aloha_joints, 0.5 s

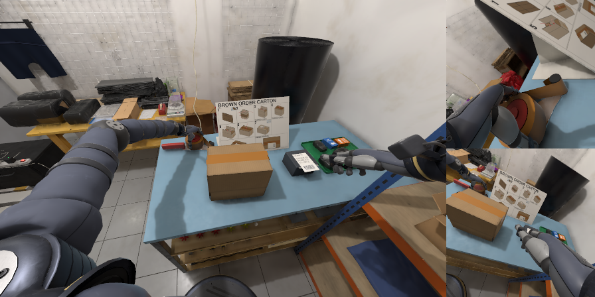R joints 82 69 -60 132 85 -81 52, 421 -200 1081, -13 14 -98, 96 26 -9, 0, tips 64 96 80, 23 80 105, 5 84 111, -14 79 106, -32 68 91. L joints 85 37 -129 45 -23 15 134, 741 385 822, 18 -3 -98, -96 23 -18, 96, tips 16 9 123, 21 -104 124, 4 -106 126, -12 -104 122, -28 -101 104. Torso joints 684. Base. Head 17 43. Camera 130 25 1400, 70 22 -68, 30 -96 0
[1.484, 0.653, -2.250, 0.781, -0.393, 0.264, 2.335, 1.00, 0.016, 0.009, 0.123, 0.021, -0.104, 0.124, 0.004, -0.106, 0.126, -0.012, -0.104, 0.122, -0.028, -0.101, 0.104, 1.434, 1.196, -1.045, 2.304, 1.478, -1.417, 0.903, 0.00, 0.064, 0.096, 0.080, 0.023, 0.080, 0.105, 0.005, 0.084, 0.111, -0.014, 0.079, 0.106, -0.032, 0.068, 0.091, 0.684, 0.000, 0.000, 0.000, 0.300, 0.749]

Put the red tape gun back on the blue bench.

[1.480, 0.654, -2.244, 0.778, -0.393, 0.264, 2.330, 1.00, 0.016, 0.014, 0.123, 0.022, -0.111, 0.121, 0.004, -0.113, 0.123, -0.012, -0.111, 0.120, -0.028, -0.107, 0.100, 1.434, 1.195, -1.045, 2.303, 1.477, -1.417, 0.903, 0.00, 0.064, 0.095, 0.080, 0.023, 0.080, 0.105, 0.005, 0.083, 0.110, -0.014, 0.079, 0.106, -0.032, 0.068, 0.091, 0.684, 0.000, 0.000, 0.000, 0.298, 0.749]
